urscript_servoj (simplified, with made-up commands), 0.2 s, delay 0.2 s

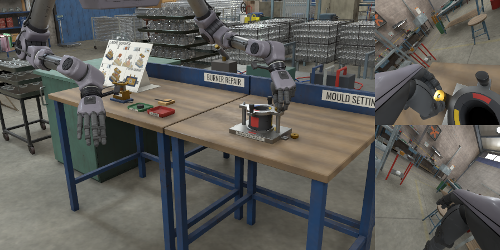R joints -42 12 130 150 45 -130, 282 -263 142, 26 -13 -95, 87 -40 30, 96, tips 15 -12 123, 26 105 124, 5 106 125, -16 106 122, -40 102 103. L joints -16 38 104 49 -51 -22, 396 415 122, -1 2 -100, -90 44 1, 20, tips 15 -29 124, 22 -66 125, 5 -63 124, -12 -42 56, -28 -39 51. Torso joints 627. Base. Camera 1282 -689 552, -75 57 -33, 61 79 -4
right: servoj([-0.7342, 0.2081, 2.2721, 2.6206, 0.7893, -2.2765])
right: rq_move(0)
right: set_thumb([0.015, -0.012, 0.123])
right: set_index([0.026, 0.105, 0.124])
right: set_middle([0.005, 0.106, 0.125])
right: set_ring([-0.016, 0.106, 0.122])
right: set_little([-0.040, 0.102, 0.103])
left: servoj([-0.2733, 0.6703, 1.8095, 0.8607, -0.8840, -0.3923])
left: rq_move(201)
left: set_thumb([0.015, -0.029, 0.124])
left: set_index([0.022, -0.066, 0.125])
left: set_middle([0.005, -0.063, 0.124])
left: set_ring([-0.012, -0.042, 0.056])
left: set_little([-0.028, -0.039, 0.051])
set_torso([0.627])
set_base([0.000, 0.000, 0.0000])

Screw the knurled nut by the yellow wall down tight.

right: servoj([-0.7358, 0.2098, 2.2727, 2.6189, 0.7902, -2.2744])
left: servoj([0.0170, 0.6779, 1.5312, 1.3028, -1.4072, -1.3647])
left: rq_move(241)
left: set_thumb([0.019, -0.055, 0.114])
left: set_index([0.021, -0.051, 0.120])
left: set_middle([0.005, -0.054, 0.120])
left: set_ring([-0.012, -0.043, 0.055])
left: set_little([-0.027, -0.040, 0.051])
set_base([0.000, 0.000, 0.0002])
